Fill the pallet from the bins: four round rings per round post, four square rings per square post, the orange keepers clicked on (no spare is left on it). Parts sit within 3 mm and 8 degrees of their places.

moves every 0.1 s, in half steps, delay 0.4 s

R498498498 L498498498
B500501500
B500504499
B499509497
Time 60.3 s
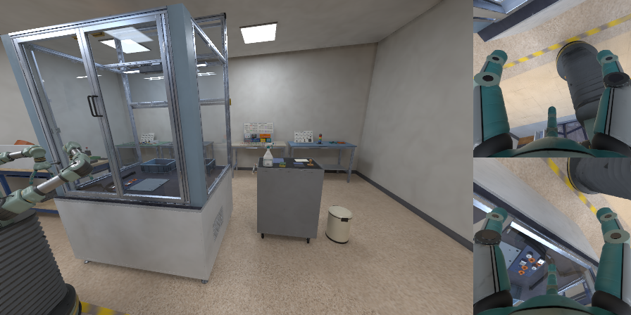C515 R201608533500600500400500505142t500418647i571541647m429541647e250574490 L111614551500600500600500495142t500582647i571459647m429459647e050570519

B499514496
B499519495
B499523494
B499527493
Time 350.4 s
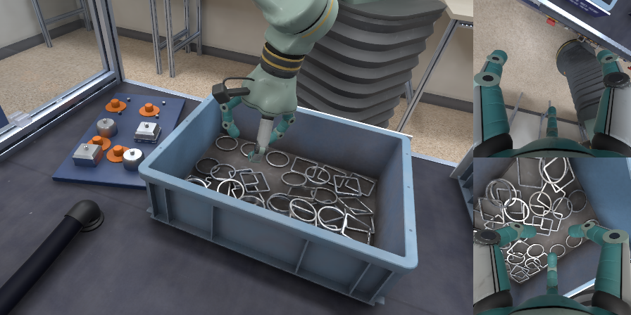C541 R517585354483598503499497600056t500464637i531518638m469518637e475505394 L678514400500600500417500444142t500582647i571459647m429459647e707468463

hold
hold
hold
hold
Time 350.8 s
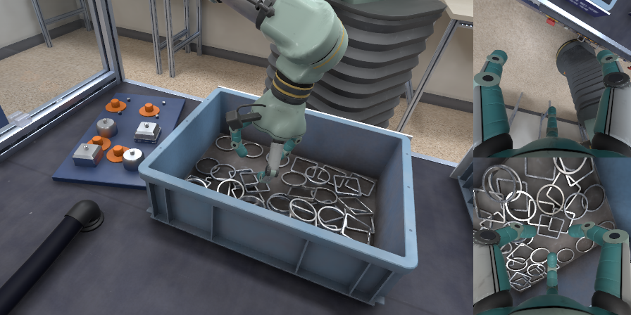C541 R518590353483598502498497600056t500464637i531518638m469518637e476509392 L677513401500600500417500444142t500582647i571459647m429459647e707468463

hold
hold
hold
hold
hold
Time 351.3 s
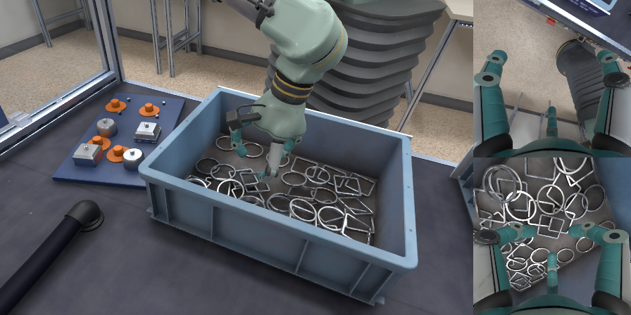C541 R518590353483598502498497600056t500464637i531518638m469518637e476509392 L678514401500600500417500444142t500582647i571459647m429459647e707468463

R496516504
R492536504
R490546506
R492540504
R494530504
R496522504
R498514504500500500500
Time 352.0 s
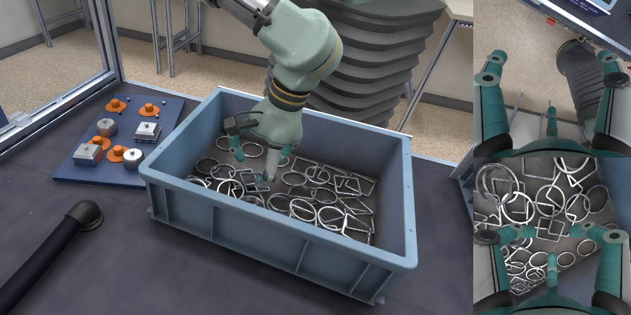C541 R517596353483598503498497600056t500464637i531518638m469518637e476511392 L678514401500600500417500444142t500582647i571459647m429459647e707468463

R498508504
hold
Rt500500499i496498495m503498495
Ri490494495m510494495
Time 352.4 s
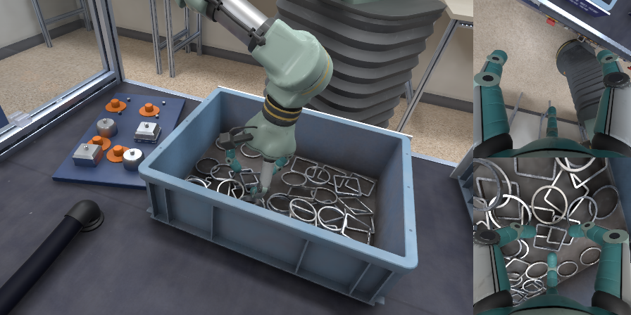C541 R516601353483598503498497600056t500465637i531518638m469518637e476513392 L678514401500600500417500444142t500582647i571459647m429459647e707468463

Ri494496498m510494496
R500498502t500505499i498499501m504498500
Rm503499500
Ri497500500
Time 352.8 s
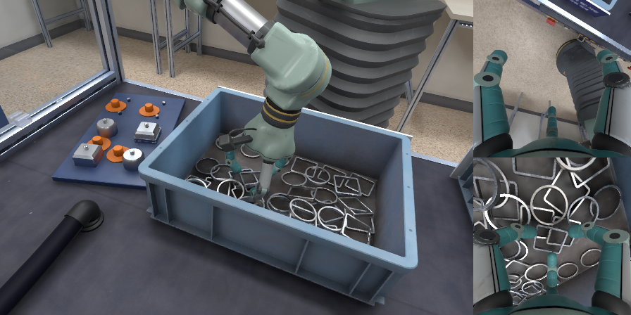C541 R516601353483598502498497600051t500465635i529516634m471516634e476513392 L678514401500600500417500444142t500582647i571459647m429459647e707468463

Ri495497499m504497499
R500498504t500506497i494496497m505496497
R500496504i493495497m506495497
R500494504t500507497i492494497m507495496
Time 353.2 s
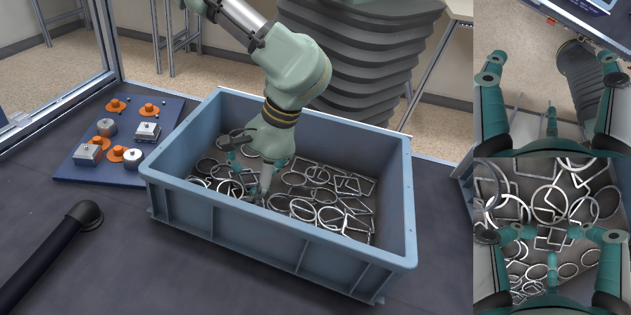C541 R516601353483598502498497600051t500466636i529517636m472516635e476513391 L678514401500600500417500444142t500582647i571459647m429459647e707468463

R502492504
R502486502t500508497i491493496m509495496
R502480502t500509496i490493495m510494495
R500464504i489492495
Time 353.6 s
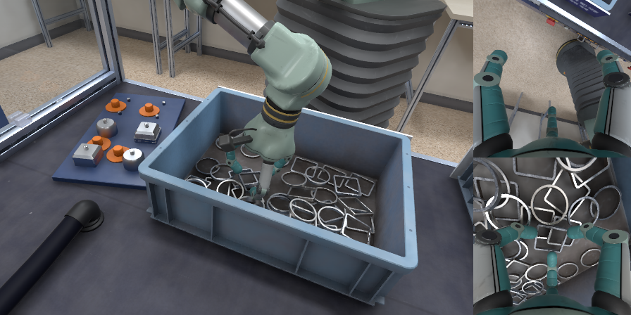C541 R516601353483598503498497600050t500466635i529517636m472516635e476513392 L677514400500600500417500444142t500582647i571459647m429459647e707468463

R498448506t500510495i488492494m511493494
R492438510498508496500i487491494m512493494
R484438513498516492500t500511495i486491493m513492493
R473440517496526488500
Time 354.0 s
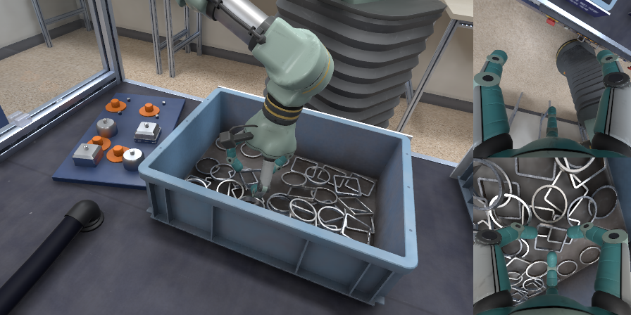C541 R516598353483598503498497600050t500467635i529517636m472516635e476511392 L678514401500600500417500444142t500582647i571459647m429459647e707468463

R469442519496530486500t500512494i485489492m514491492
R465442521494534486500t500513494i484489491m515492492
R465442521495532484500t500514494i483488491m516492492e482436559
R467446521494530486500t500514493i482488490m517491491e482454557
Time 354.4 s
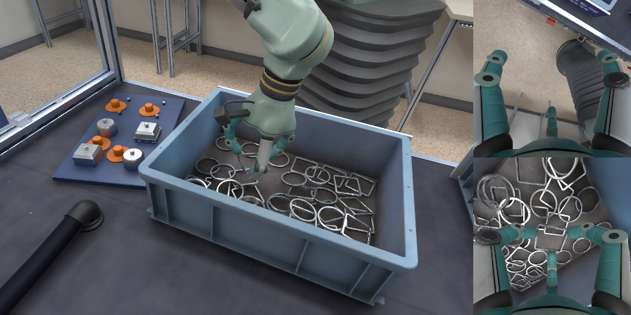C541 R514587355487599503506498600050t500467635i529517636m472515635e474499396 L678514401500600500417500444142t500582647i571459647m429459647e707468463

R471456517496524488500e487466548
R484472511498516492500t500516493i480487489m518490490
R492486506
Rt500517492i479486488m519489489
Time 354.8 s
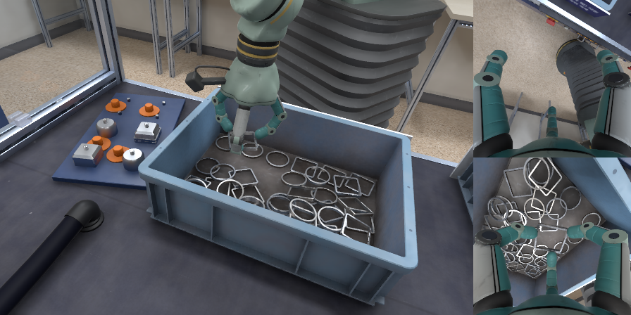C541 R508577358497600501527500596050t500467635i530517636m473515635e471485407 L678514401500600500417500444142t500582647i571459647m429459647e707469463

Rt500517491i478486487m520489488
hold
hold
hold
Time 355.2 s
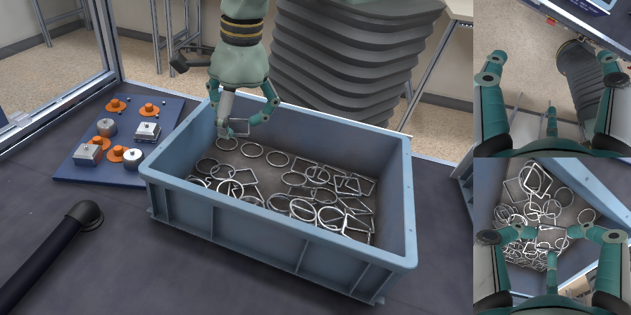C541 R506574359501600500533500594050t500467636i530517636m473515635e470482411 L678514401500600500417500444142t500582647i571459647m429459647e707469463

R484490513
R465482525500500502500
R437474540500502502500
R418472551500502502500
R404478559500502502500
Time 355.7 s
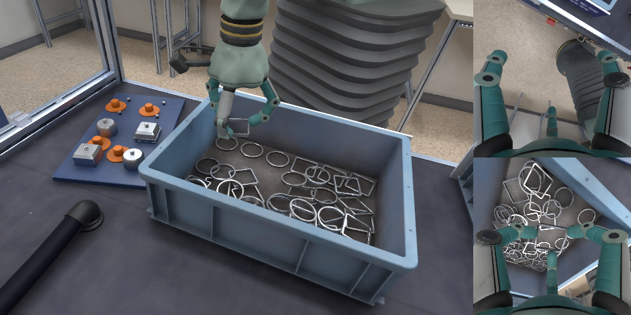C541 R505574360501600500533500594050t500467635i530517636m473515635e470482412 L678514401500600500417500444142t500582647i571459647m429459647e707469463

R402488561500502502500
R400502561502502504500e492486562
R402516561502502504500
R406532559
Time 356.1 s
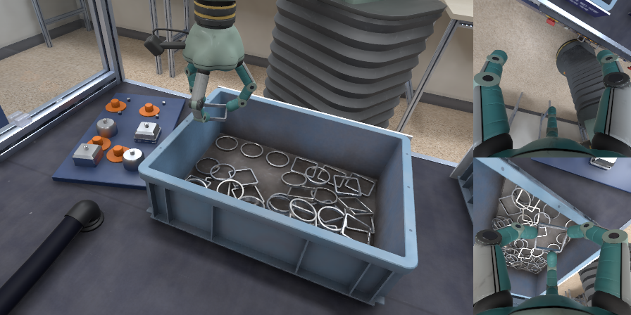C541 R489569370499600500534500594050t500467635i530517636m473515635e469474424 L678513401500600500417500444142t500582647i571459647m429459647e707468463

R410544555500504502500
R420560550
R431570544502504504500
R455568531
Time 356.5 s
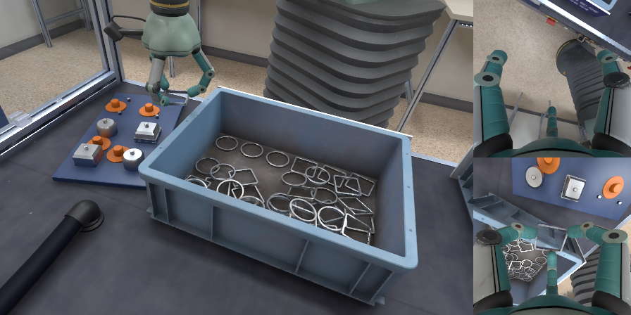C541 R473572379498600501536500593050t500467635i530517636m473515635e467472436 L678514401500600500417500444142t500582647i571459647m429459647e707469463

R475556517
R494532508i478485487
R500512504
hold
